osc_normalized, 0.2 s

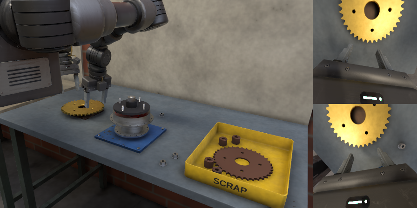R 403 95 80, 0 21 -98, 100 -4 0, 70. L 411 318 80, -1 -21 -98, -100 4 0, 69. Base. Camera -161 -767 471, 69 63 -36, 68 -73 3

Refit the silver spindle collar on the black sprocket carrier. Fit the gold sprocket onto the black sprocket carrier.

[0.014, 0.016, -0.176, 0.000, 0.000, 0.000, -0.28, 0.013, -0.018, -0.176, 0.000, 0.000, 0.000, -0.25, 0.000, 0.000, 0.000]
